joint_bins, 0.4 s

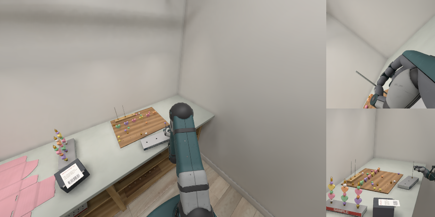R joints 20 47 136 -99 94, 562 -144 117, 95 30 12, 30 -95 0, 0, tips 18 37 106, 19 53 108, 6 45 64. Torso joints 568. Base. Camera 20 135 717, 74 -35 -57, -43 -90 0

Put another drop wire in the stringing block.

128 128 128 128 128 26 128 124 129 128 136 128 128 127 135 128 128 128 128
